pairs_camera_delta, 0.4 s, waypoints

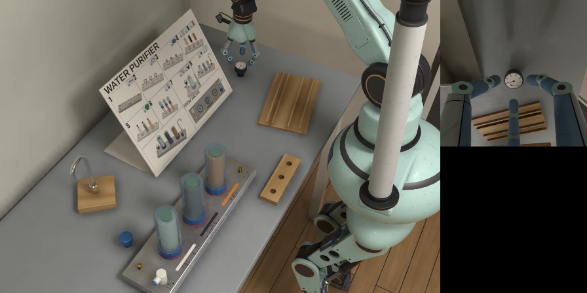R 69 -289 1745, 0 67 74, 93 -28 25, 52, tips 0 -34 146, 30 17 146, -29 17 146. Base. Camera 1189, 0 -66 -75

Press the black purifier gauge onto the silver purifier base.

position x=+0 y=+13 z=+14 grip=+1 thumb thumb_x=+0 thumb_y=+0 thumb_z=+0 index index_x=+0 index_y=+0 index_z=+0 middle middle_x=+0 middle_y=+0 middle_z=+0 | base forward=+0 left=+0 turn_left=+0.0
